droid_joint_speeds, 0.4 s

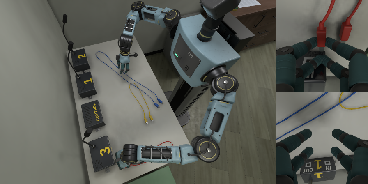R joints 61 67 -69 130 70 -82 -27, 411 -206 122, 20 9 -98, 2 100 10, 33, tips 19 -25 131, 19 25 131, -19 25 131, -19 -25 131. L joints 65 49 -76 73 70 -66 -65, 600 330 38, 26 -1 -97, 0 100 -1, 6, tips 19 10 129, 19 -12 130, -19 -4 130, -19 4 129. Torso joints 699. Base. Camera 548 380 903, -20 -43 -88, -93 36 3

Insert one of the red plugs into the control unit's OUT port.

[-0.14, -0.61, -0.07, -0.10, -0.57, 0.30, 0.58, 0.70, 0.000, 0.000, 0.000, 0.000, 0.000, 0.000, 0.000, 0.000, 0.000, 0.000, 0.000, 0.000, -0.08, 0.12, 0.21, 0.36, 0.56, 0.07, 0.14, 1.00, 0.000, 0.000, 0.000, 0.000, 0.000, 0.000, 0.000, 0.000, 0.000, 0.000, 0.000, 0.000, -0.002, 0.000, 0.000, 0.000]
